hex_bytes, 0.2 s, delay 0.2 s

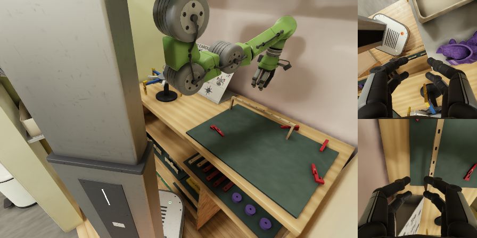R 400 376 789, -7 100 6, -72 -1 -69, 26, tips 18 -21 146, 18 21 146, -18 21 146, -18 -21 146. L -320 400 831, 5 100 2, -26 0 97, 39, tips 18 27 147, 18 -27 146, -18 -27 147, -18 27 146. Base. Camera 558, 0 60 80, 100 0 0

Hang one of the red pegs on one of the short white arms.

AF085F82A7C5803525C91800800800800800800800800800800800800800800800800800800B10800800800800800800800800800800800800800800800
